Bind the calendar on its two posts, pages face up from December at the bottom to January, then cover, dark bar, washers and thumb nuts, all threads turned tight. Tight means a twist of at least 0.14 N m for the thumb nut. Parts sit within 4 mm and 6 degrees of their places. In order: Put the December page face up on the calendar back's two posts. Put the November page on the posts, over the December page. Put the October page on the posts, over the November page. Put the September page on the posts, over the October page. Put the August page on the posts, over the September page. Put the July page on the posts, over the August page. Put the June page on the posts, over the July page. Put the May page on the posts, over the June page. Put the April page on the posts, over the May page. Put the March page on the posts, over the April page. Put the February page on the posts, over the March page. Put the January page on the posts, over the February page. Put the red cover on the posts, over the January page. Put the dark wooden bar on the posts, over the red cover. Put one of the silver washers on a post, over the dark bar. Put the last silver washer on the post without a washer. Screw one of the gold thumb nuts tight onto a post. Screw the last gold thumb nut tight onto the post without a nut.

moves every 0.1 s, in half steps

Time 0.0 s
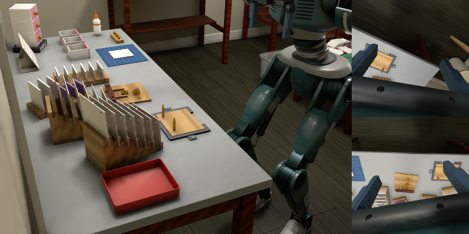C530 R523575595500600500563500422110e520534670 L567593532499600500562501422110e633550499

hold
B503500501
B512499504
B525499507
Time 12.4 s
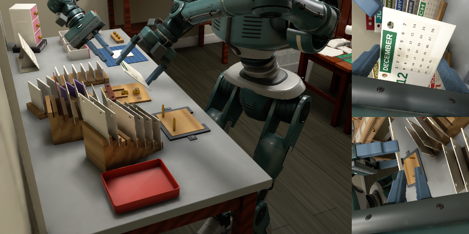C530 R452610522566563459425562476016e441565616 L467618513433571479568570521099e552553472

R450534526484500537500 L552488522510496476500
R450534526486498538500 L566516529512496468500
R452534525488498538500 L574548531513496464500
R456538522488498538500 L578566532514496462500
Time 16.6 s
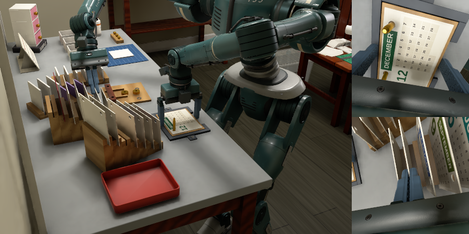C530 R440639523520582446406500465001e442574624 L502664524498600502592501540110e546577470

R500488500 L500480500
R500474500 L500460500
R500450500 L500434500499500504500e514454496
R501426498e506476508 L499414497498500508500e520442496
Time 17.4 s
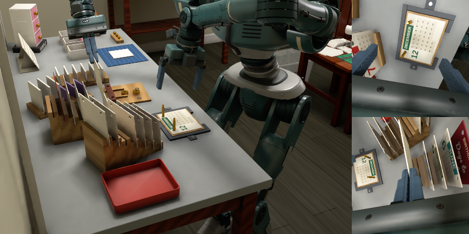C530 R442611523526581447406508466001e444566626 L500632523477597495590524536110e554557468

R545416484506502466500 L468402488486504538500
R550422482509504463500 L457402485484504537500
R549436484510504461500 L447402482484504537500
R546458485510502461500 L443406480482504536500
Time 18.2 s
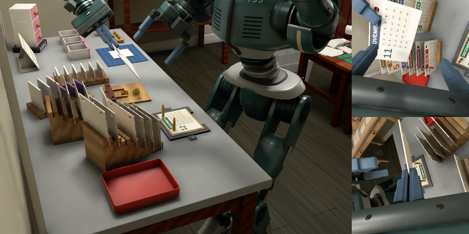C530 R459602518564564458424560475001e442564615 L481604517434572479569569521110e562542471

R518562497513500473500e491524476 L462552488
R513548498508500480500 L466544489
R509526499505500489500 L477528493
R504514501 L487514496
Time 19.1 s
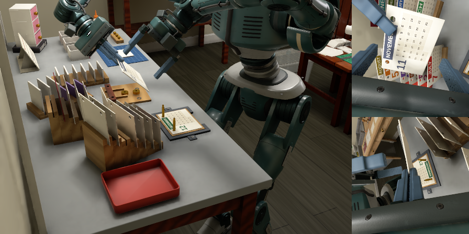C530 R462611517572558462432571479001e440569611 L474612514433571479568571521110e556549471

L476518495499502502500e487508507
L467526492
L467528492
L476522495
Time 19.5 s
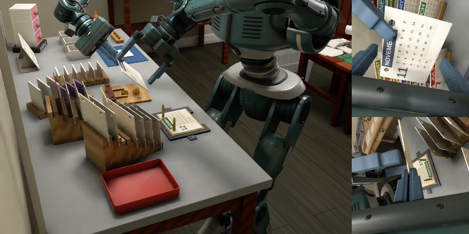C530 R462611517572558462432571479001e440569611 L468617513432570479567571520110e553552472

L488510498
L496502499
hold
L500500500500500500485
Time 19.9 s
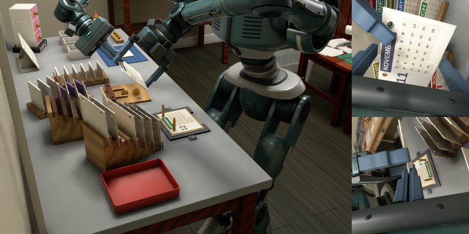C530 R462611517572558462432571479001e440569611 L467618513432570479567571520110e552553473

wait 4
L500500500500500500494
hold
hold
R500500500500500500515
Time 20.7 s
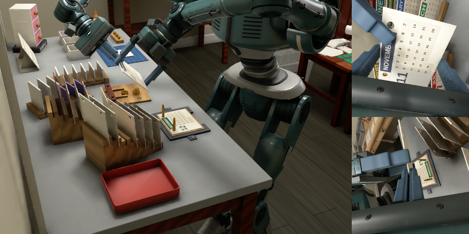C530 R462611517572558462432571479001e440569611 L467618513432570479567571520099e552553473

hold
hold
hold
R492492506
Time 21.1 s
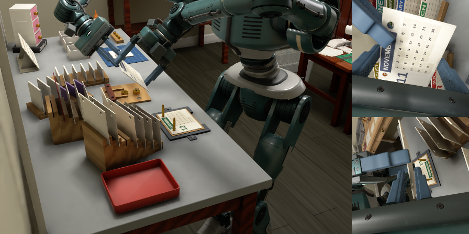C530 R462611517572558462432571479016e440569611 L467618513432570479567571520099e552553473

R477480514
R468462515496498505500
R471444512489494515500
R485448500484490524500 L511506504501500496500
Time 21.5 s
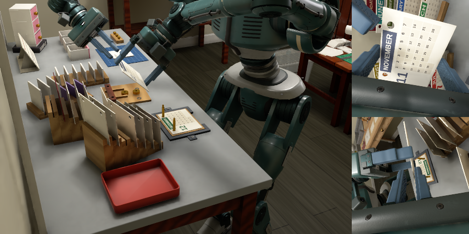C530 R457606519571559462431568477016e441567613 L467618513432570479567571520099e552553473

R498472485480488530500 L528514511504498489500
R506506466480486531500e501482482 L548526521508498480500
R510534455482484532500 L568536531513496471500
R514554448484484533500 L585546537515494465500
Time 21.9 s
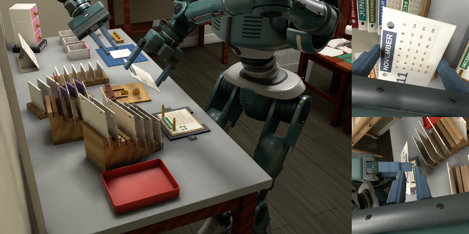C530 R457603514560569459420545460016e441564610 L476623517442580482576560525099e552553472

R517560446484484533500 L589546538514494462500
R515558446483482535500 L591546538514494460500
R513556445484482533500 L591544538514496460500
R511558451486482533500 L583548536514494460500e490518499
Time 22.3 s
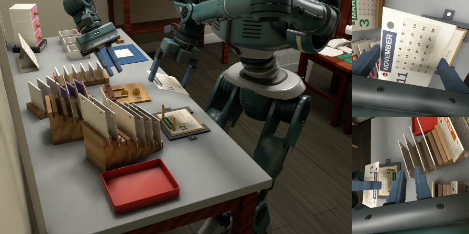C530 R460615503548577457418520446016e440565601 L495633525467594490588535533099e551556471

R509562463487482534500 L570554530514494462500
R505554476489484528500 L554564523512494462500
R502536488495490517500 L531572514511494466500
R499516497498496508500 L513562506508496473500
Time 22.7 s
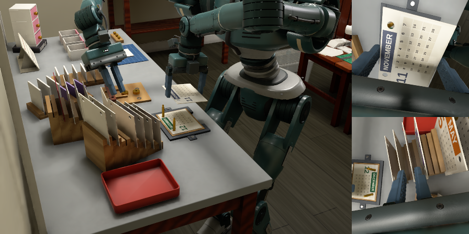C530 R462626497537582456423501436016e441566595 L506646530493600497592508539099e547564472

R498504499 L506538502507498485500
L502514501
R500500500 L500504500
hold
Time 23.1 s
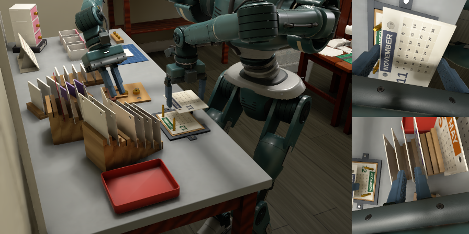C530 R462627497537582456423500436016e440566595 L507651530500600500592500540099e545568472

hold
hold
R509516492e502498488 L490504486
R515532484 L479508473
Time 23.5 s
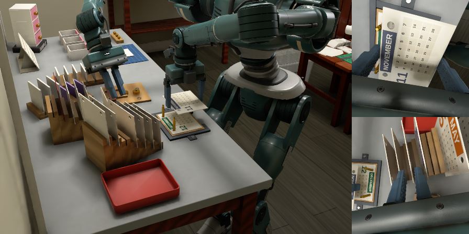C530 R463629496537582456423500436016e441566595 L505651528499600500592501540099e546568472

R521542479 L477510468
R520540483 L481510473
R514528488 L490510486
R508514494500500500484 L497512495
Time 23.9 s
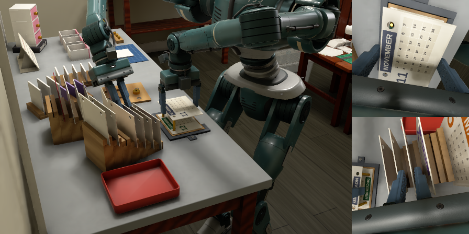C530 R466635493537582456423500436016e441569590 L502653524500600500592500540099e547570470

L500518500
L500522500
L500518500
L500510500
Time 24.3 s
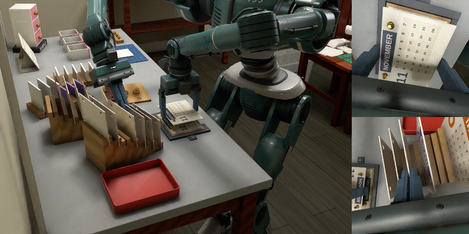C530 R466636493537582456423500436002e441569589 L502657524499600500592500540099e546573470

hold
L500502500
hold
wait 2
L500510500
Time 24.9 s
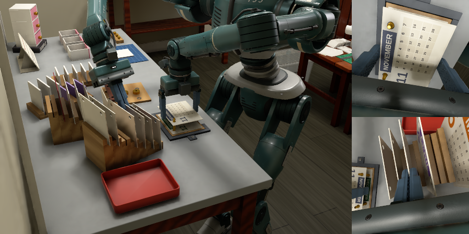C530 R466636493537582456423500436001e441569589 L502658524499600500592501540099e546573470

L500520500
L499528502
L499528502
L500518500
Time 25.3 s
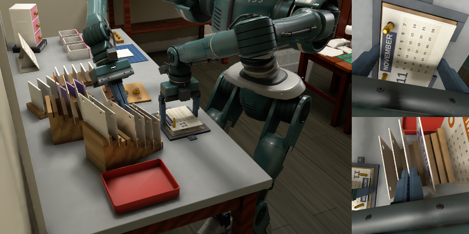C530 R466636493537582456423500436001e441569589 L502663524499600500592500540099e545576471

L501506498500498500511
hold
L500500500500500500500
hold
L500498500
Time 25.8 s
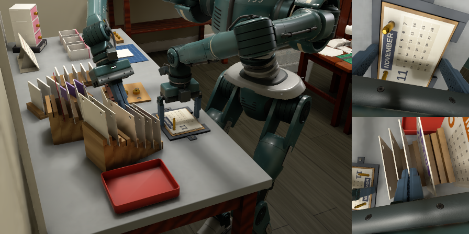C530 R466636493537582456423500436001e441569589 L502663524499600500591501541110e545576471

R500490500 L500480500
R500476500 L500460500
R500448500 L500434500499500504500
R500426500 L498418499498502508500e518444497
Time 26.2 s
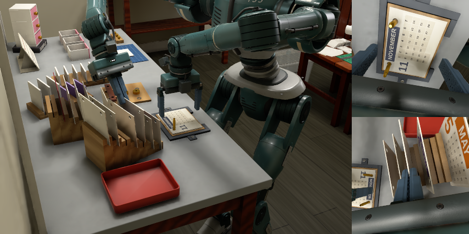C530 R466629493537582456423500436001e441567590 L502653524498600500591502540110e546572470

R499406502501500498500 L496410499495502515500e524434497
R498406508502504494500 L492414498493504523500
R496422520504508487500e504472526 L489416496489504528500
R494446534506512479500 L483420495489504530500
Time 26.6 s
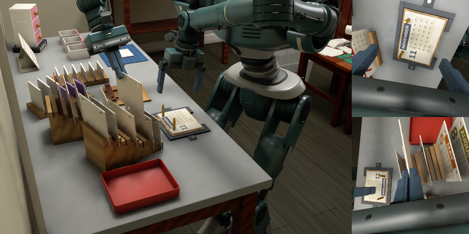C530 R466611496540580456421507439001e442560594 L500635523481598494591520537110e552559469

R490464545511516472500 L471424491489504530500
R490476551512518468500 L460430486489506530500
R490480553514518467500 L447436482489506530500
R490480553514518467500 L439442479489504530500
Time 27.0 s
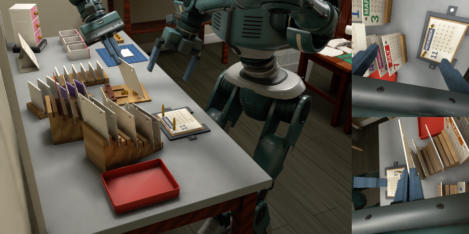C530 R464606505550575457418527450001e441562604 L493622521462592488586540532110e557550470

R488482553517516465500 L432444477488504532500
R490486551519516466500 L430446476488504532500
R493498542518516468500 L434454477489504530500
R497514530520514469500 L441466480489504530500e499490510
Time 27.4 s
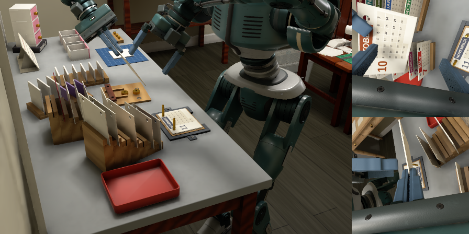C530 R462604516564565459423554466001e441565612 L478610515440578482574562525110e558547471

R499530516520512470500e496516499 L464494489490504524500e496498507
R501538504518510474500e497512491 L484514497493502517500
R502532501512508481500 L498516499
R502520501508504488500 L500508500
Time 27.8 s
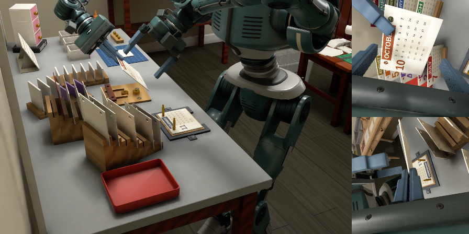C530 R462610517572558462432570478001e440568611 L474612514433571479568571521110e556548472

R500508500504502495500
hold
hold
hold
L489508496
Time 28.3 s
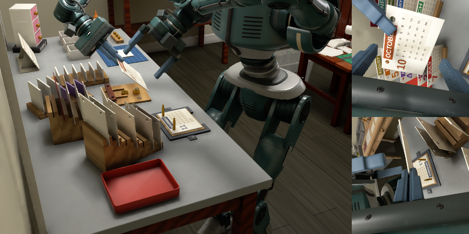C530 R462611517572558462433571479001e440569610 L474612514433571479568570521110e556548472

L476518495
R500500500 L467528492499502502500
L467528492
L476522495
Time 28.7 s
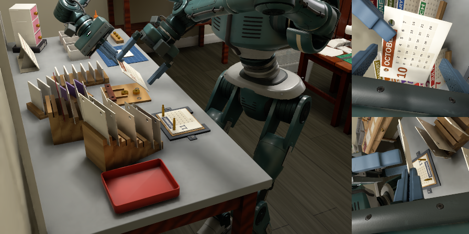C530 R462611517572558462432571479001e440569611 L468617513432570479567571520110e553552472

L488510498
L496502499
hold
L500500500500500500485
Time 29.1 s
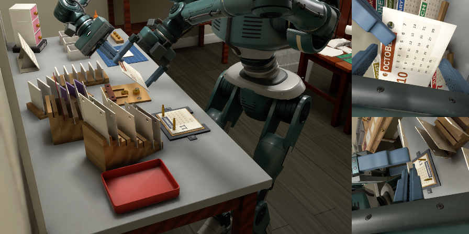C530 R462611517572558462432571479001e440569611 L467618513432570479567571520110e552553472

hold
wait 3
L500500500500500500494
hold
hold
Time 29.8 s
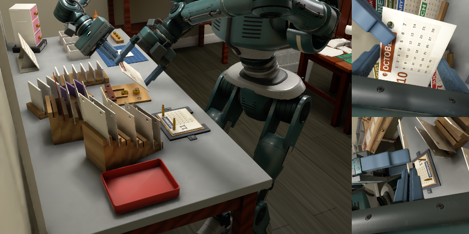C530 R462611517572558462432571479001e440569611 L467618513432570479567571520099e552553472

R500500500500500500515
hold
hold
hold
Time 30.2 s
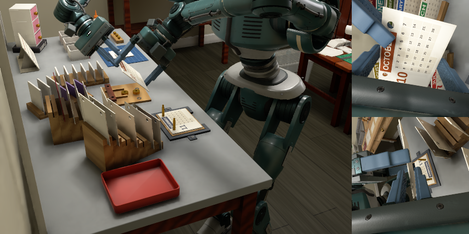C530 R462611517572558462432571479016e440569611 L467618513432570479567571520099e552553472

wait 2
R492492506
R477480514
R468460515496500507500
R469442511490500518500
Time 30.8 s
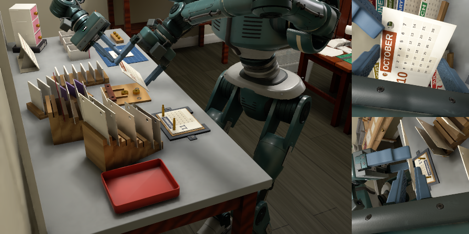C530 R459608519572558462432570479016e440568612 L467618513432570479567571520099e552553472

R469450507487500527500 L511506504502500494500
R458478506486500533500 L526516510505498489500
R443512508485500535500 L546528520508496480500
R430538510486500538500 L566540531511496470500
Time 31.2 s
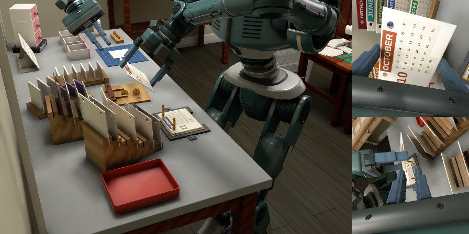C530 R449602521557569455418550472016e442565617 L472621515438576481572565524099e552553472

R423552512488498538500e502508520 L581548537513496464500
R422554514488496538500e502508515 L585550537516494463500
R422554514488496538500e501512517 L587550535516494461500
R422554514490496539500e501516517 L587550537514494460500
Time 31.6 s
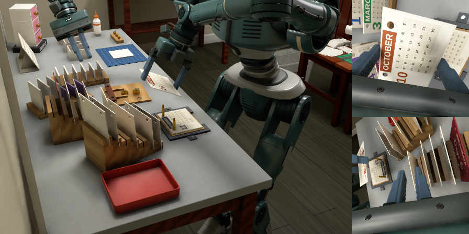C530 R435611523540577450409527468016e442568621 L487630521457589487584545531099e551556471

R436554510493498537500e500512513 L583550536512494460500
R463552505494498532500 L577554534514494460500
R485540502498498520500 L561558525513494464500
L537566516511494466500
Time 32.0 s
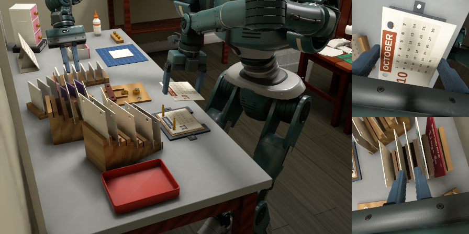C530 R424622524522581446406502465016e442570623 L503641529484599495591516538099e548562471

R500504500499500502500 L517558507508496473500
L506534502504498487500
L501512498501500496500
L498502499
